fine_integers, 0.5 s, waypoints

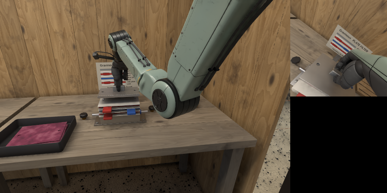R 551 -397 1003, 1 0 -100, 45 -89 1, 12, tips 20 40 148, 31 71 151, 9 71 150, -14 51 67. Base. Camera 158 280 1261, 32 -87 -37, -94 -35 0
55099,-39671,100335,30476,7327,201,1159,1978,4028,14817,3087,7063,15061,874,7130,14951,-1353,5136,6744,0,0,0

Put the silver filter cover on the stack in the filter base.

55042,-39582,98950,30368,7293,365,39,2516,7429,13313,2711,5065,14211,718,5529,14125,-1350,5096,6764,2,1,-1
